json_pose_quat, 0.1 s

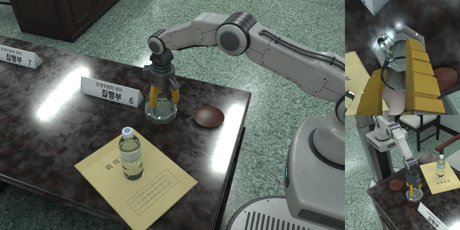R 620 -133 77, 0 0 -100, -37 -93 0, 71. Camera 295 645 844, 24 -66 -71, -94 -35 0
{"arm": {"position": [0.620, -0.133, 0.077], "rotation": [0.000, 0.982, -0.190, -0.002], "gripper": 0.071}}

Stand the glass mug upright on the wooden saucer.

{"arm": {"position": [0.620, -0.133, 0.094], "rotation": [0.000, 0.982, -0.190, -0.001], "gripper": 0.057}}
